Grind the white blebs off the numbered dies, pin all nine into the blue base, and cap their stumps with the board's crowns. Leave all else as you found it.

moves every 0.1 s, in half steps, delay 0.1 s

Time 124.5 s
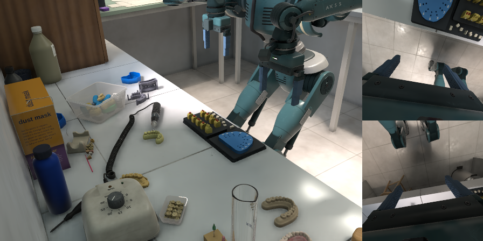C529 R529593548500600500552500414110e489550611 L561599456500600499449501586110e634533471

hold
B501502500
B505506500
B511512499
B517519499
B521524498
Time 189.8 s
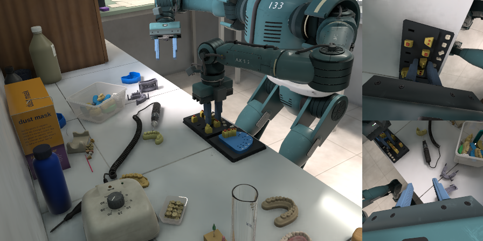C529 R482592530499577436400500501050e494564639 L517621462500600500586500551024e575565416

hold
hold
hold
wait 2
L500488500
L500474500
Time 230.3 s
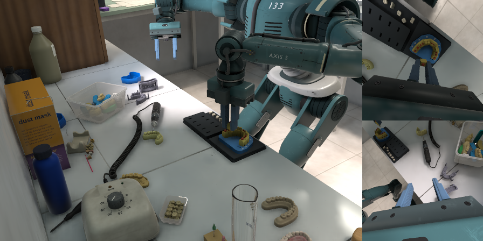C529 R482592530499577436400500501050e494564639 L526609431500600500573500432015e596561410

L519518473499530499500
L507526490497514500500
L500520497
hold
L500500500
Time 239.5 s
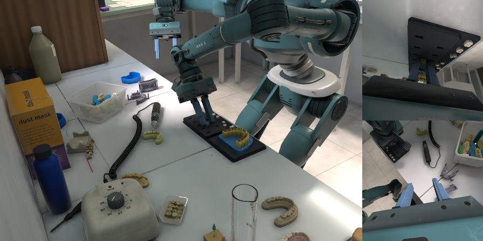C529 R482592530499577436400500501050e494564639 L513619459530582451585500552017e547542442

L500480500499456496500
L500492500497444494500
L500496500499438493500e490518507
L499498499499434493497
L497498500497434494500
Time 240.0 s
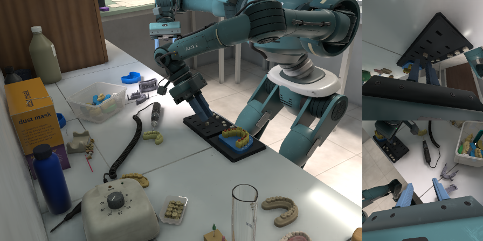C529 R482592530499577436400500501050e494564639 L513615459552580469554497584016e546544442

L496500501497436494500
L496500501500436494500
L496500501500436494500e500518492
L494500503497436494500
L491500503497438494500
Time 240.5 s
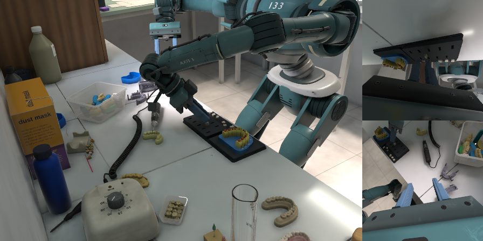C529 R482592530499577436400500501050e494564639 L512615459565576505496497600014e545550441

L490500501497440494500
L490500501499448496500
L493500501500460497500
L496500501500476497500
hold
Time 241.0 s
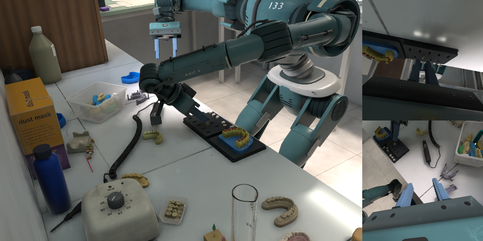C529 R482592530499577436400500501050e494564639 L510615459559573533452500588014e548554436

L500500500500498500500e499494501
hold
hold
hold
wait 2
L508508503500500500503
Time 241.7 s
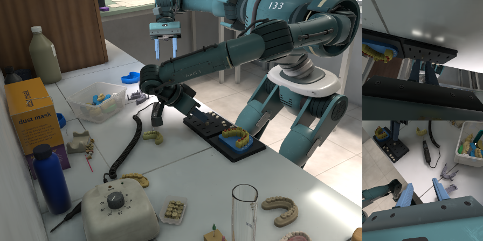C529 R482592530499577436400500501050e494564639 L509615459559573534450500586014e549554436

L515516507500500500497
L518518507500502500500
L517516506
L511516506
L507514504
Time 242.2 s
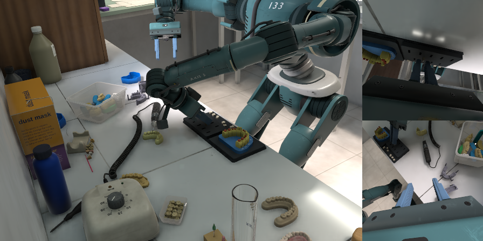C529 R482592530499577436400500501050e494564639 L513619461559573534451500587011e550554434

hold
hold
L500502500500500500489
hold
hold
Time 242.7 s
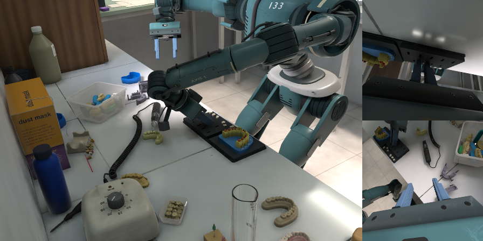C529 R482592530499577436400500501050e494564639 L514620461559573534451500587006e551555433

hold
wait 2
L500488500
L500472500
L501454499500502500500
L506450497500508500500e506468500
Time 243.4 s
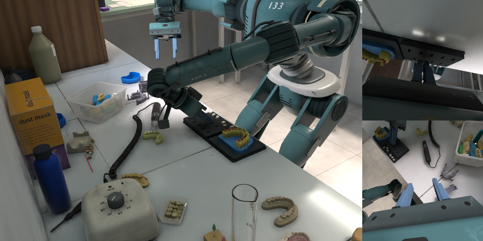C529 R482592530499577436400500501050e494564639 L514618461559573534451500587005e551554433

L519462488500528500500e501468504
L530478479500550500500e498476507
L536492471500564500500e497484506
L536498468499568499500e503482503
L536500468499566499500e506480500
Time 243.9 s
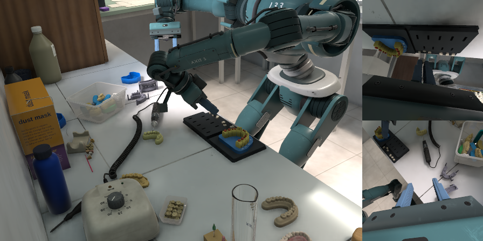C529 R482592530499577436400500501050e494564639 L519610457566574513481500598005e552547434

L535500470500566500500e511480495
L532500469500568500500e514480492
L532500469500568500500e519476490
L530500471500566500500
L530500471500566500500
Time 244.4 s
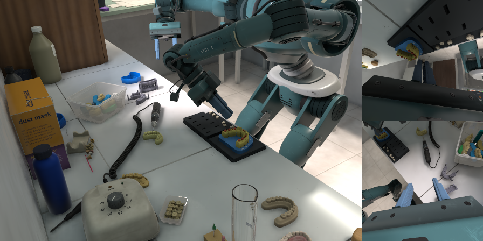C529 R482592530499577436400500501050e494564639 L528610449562573471542500591005e555541432

L526500472500564500500
L522500476499558499500
L517502483499544499500
L512504489500528500500e514486495
L506504494501514499500e507494496
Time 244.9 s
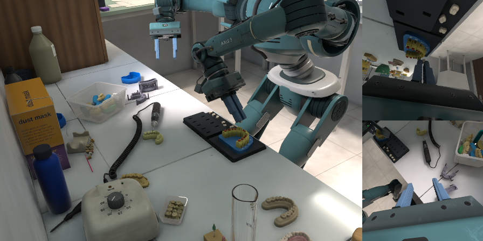C529 R482592530499577436400500501050e494564639 L535610443538573443583500556005e563537428

Le501498499
L500500500500500500500
hold
hold
hold
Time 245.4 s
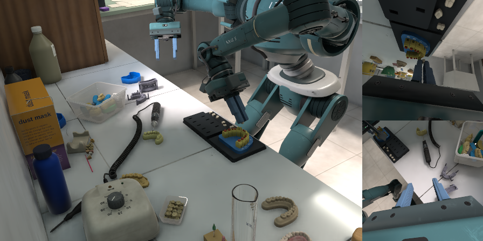C529 R482592530499577436400500501050e494564639 L536610442535573441586500551005e564536427

hold
L503504492
L505508485
L507510482
L505510485500502500500
L503510489
L501510496
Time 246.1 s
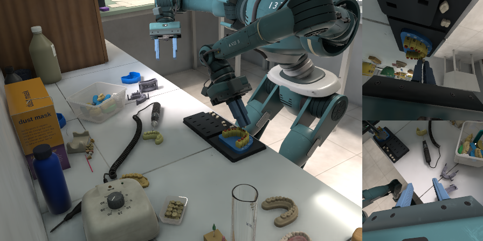C529 R482592530499577436400500501050e494564639 L537612439534573441586500551005e566537426

L501508499
L500508500
L500506500
L500506500
L500506500
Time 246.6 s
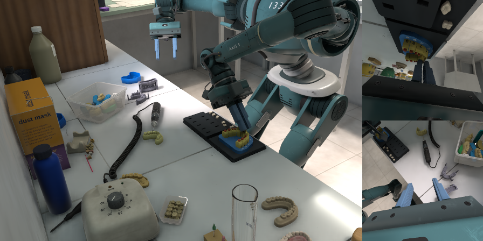C529 R482592530499577436400500501050e494564639 L537614438534573441586500550005e565538425

L500506500
hold
hold
L500504500503500500510
L500498500503500500505
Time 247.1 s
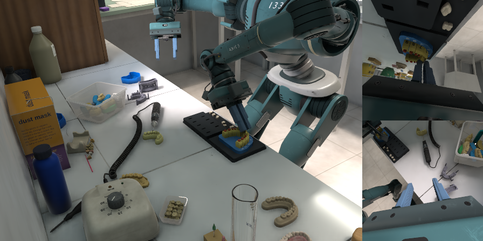C529 R482592531499577436400500501050e494564639 L537615438534573441586500550005e565538425

L499484504
L494468514
L482472542503500503500
L470488570506500503503
L463498586507500504500e444498548
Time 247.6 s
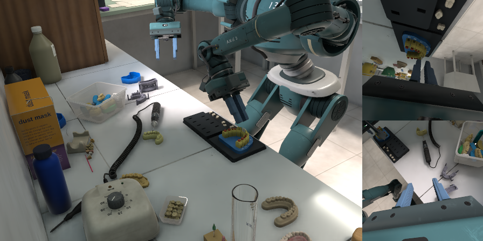C529 R482592530499577436400500501050e494564639 L534610444533575442586500550011e564536427

L460502591507500504500e441480565
L461502593507500504500e445478570
L461500593508500503503e449496563
L460500591510500504500e455508557
L462504587507500504500
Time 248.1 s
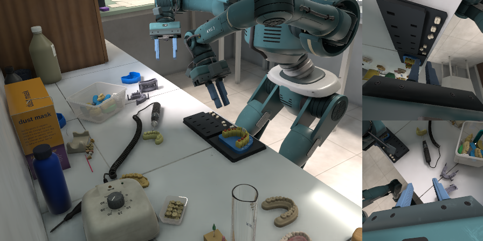C529 R482592530499577436400500501050e494564639 L524610468531579447587500550016e549534442

L472518566506500503500
L484530541504500501500
L493538518
L497534506
L500522500
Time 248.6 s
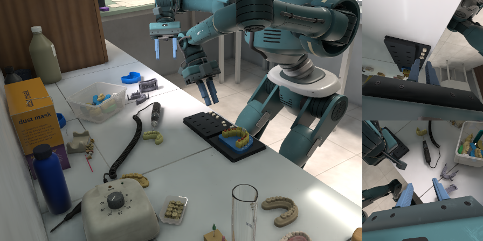C529 R482592530499577436400500501050e494564639 L518616481529582450586500550016e541539452

hold
hold
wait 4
L502508493
L504518487501500501497
L506522486
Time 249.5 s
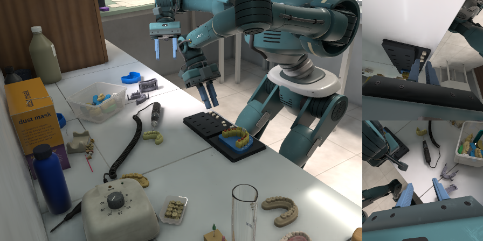C529 R482592530499577436400500501050e494564639 L518618480529582450586500550016e540541452

L504520487
L503516492
L503514494
hold
hold
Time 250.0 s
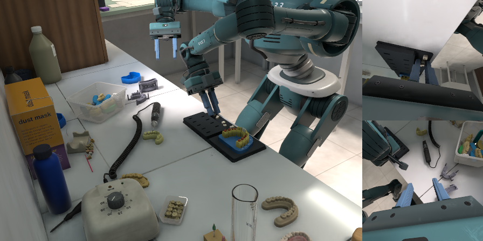C529 R482592530499577436400500501050e494564639 L519623477529582451586500550013e541544450

L500502500500500500494
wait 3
L501502501500500500497
hold
hold
L501488501e503488500
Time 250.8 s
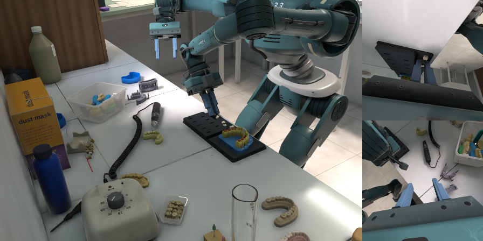C529 R482592530499577436400500501050e494564639 L519623477528582450586501550009e541544450

L500474500e506478500
L500456500
L500448497499498499500
L503450486500486500500
L503460472501470499500
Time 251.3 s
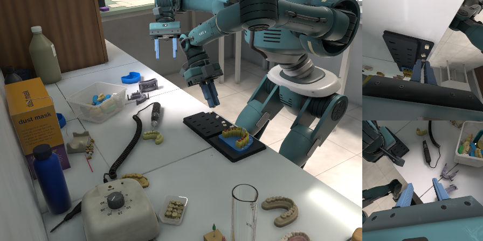C529 R482592530499577436400500501050e494564639 L519614477529582451586501551009e543538450

L505476456501452499500
L505492445500438500500e526502461
L505500439499432499500
L504500441499432499500
L503502442500432500500
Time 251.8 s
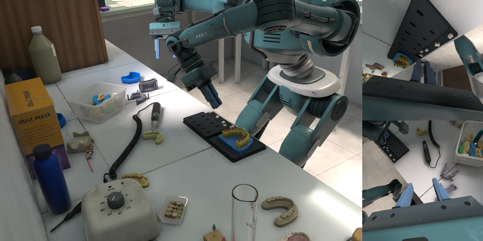C529 R482592530499577436400500501050e494564639 L521610464550582471550500587009e549537440

L503500442499432501500
L503500442500432500500e533510462
L500500442500434500500e533510465
L497500445499436501500e533510468
L498502449500440500500e530512471
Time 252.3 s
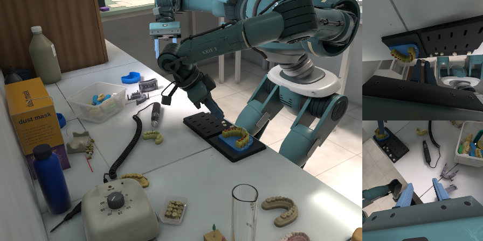C529 R482592530499577436400500501050e494564639 L521610449557582506490500599009e558541430

L498500460500452500500
L496500473500468500500
L499502487500484500500
hold
hold
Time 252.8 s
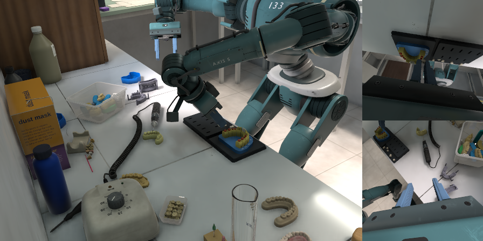C529 R482592530499577436400500501050e494564639 L521610441552582524458500591009e564544424

hold
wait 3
L507504502
L516510502
L518512502
L514512503
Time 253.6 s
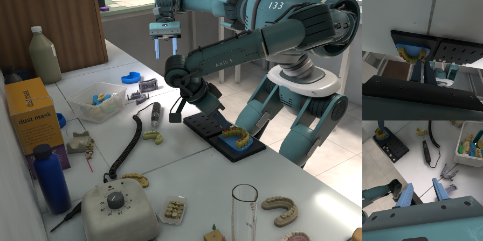C529 R482592530499577436400500501050e494564639 L523611441552582524459500591009e565544423

L508510503
L506510500
L501508499
L500508500500502500500
L499506501
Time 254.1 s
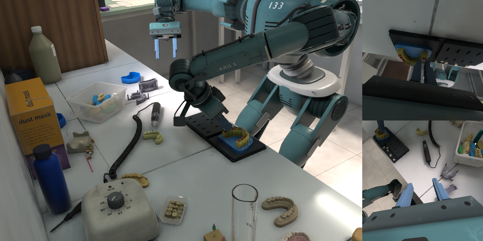C529 R482592530499577436400500501050e494564639 L525614442552582524459500591009e567545422

L500506500
L500506500
L500506500
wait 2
L500502500500500500506
L500498500
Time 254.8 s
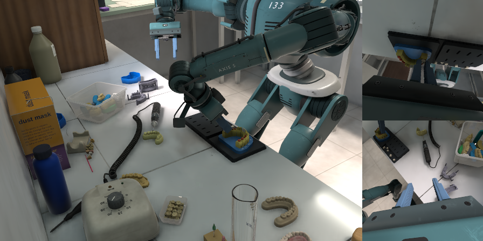C529 R482592530499577436400500501050e494564639 L525615442552582523460500592009e566545422

L500484503
L500470511500498500500
L498472538500494500500e498478507
L497486566500490500500e491482511
L496496585500488500500e487488512
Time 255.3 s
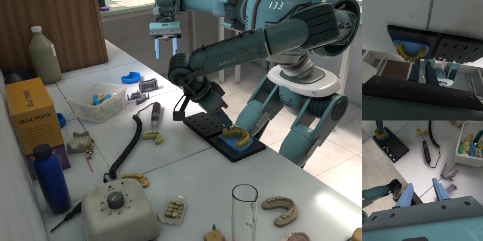C529 R482592530499577436400500501050e494564639 L525611445552582524458500591015e567543423

L497502586500488500500e484494512
L497514569500490500500
L498526547500494500500
L498532524
L500530508
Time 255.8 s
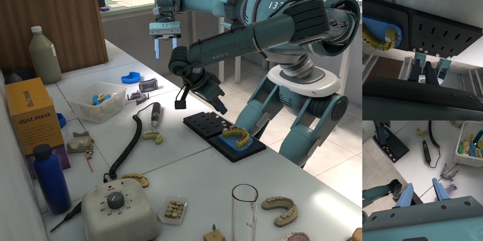C529 R482592530499577436400500501050e494564639 L524613464550582528450500587015e563542426

L500518500
hold
hold
L500500500
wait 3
L507508502
L514516506
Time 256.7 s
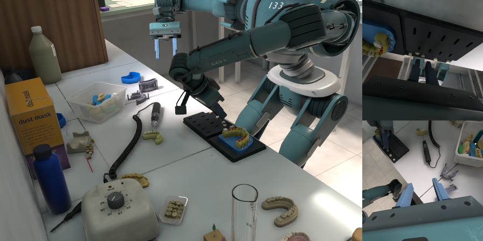C529 R482592530499577436400500501050e494564639 L523617465550582528450500587015e562544426

L515520507
L511520506
L508518503
L506514503
L503508503
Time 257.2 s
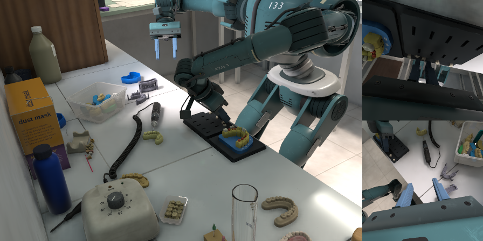C529 R482592530499577436400500501050e494564639 L527622466550582528450500587015e562546425

hold
hold
L500500500500498500493
hold
hold
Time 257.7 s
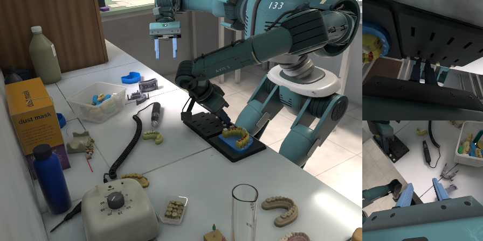C529 R482592530499577436400500501050e494564639 L527623467549582529449500586009e562547425

L500498500500500500497
hold
L500500500
hold
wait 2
L500486500e500488503
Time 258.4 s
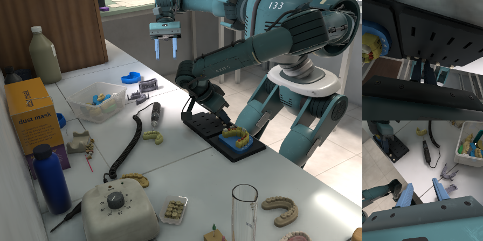C529 R482592530499577436400500501050e494564639 L527623467549582529449500586009e563547425

L500472500e504482501
L500456500e508476500
L501450496500504500500e510472502
L505454482500520500500
L506466466501538499500
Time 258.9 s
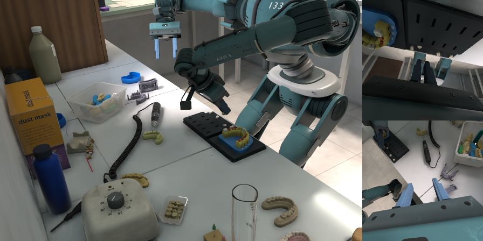C529 R482592530499577436400500501050e494564639 L527613466550582527452500588009e564542425

L507482452501554499500
L510494444500562500500
L510500441500566500500e493494507
L508500439500568500500e497488506
L507500441499568499500e504488501
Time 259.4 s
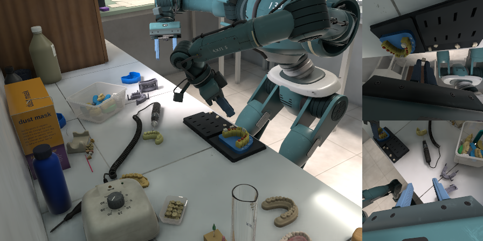C529 R482592530499577436400500501050e494564639 L529610452557582499502499600009e563540426

L505500439500568500500e510492496
L504500441500568500500e517490492
L503500442499566501500e523488489
L502500445499564501500e526492486
L501500449500560500500e531490484
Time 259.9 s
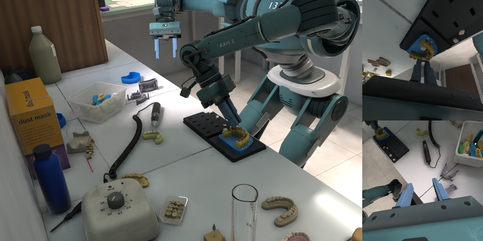C529 R482592530499577436400500501050e494564639 L531610437546582466560500580009e567537425

L499496462500546500500
L499494476500530500500
L499496487500514500500
hold
hold
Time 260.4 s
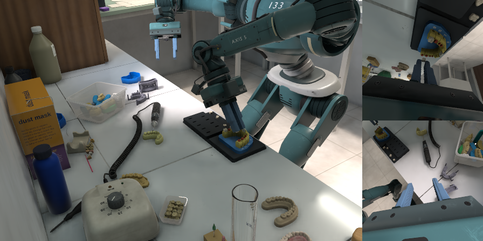C529 R482592530499577436400500501050e494564639 L531609429533582454581500558009e573535422

hold
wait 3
L503506492
L507514482
L507516482
L503514489
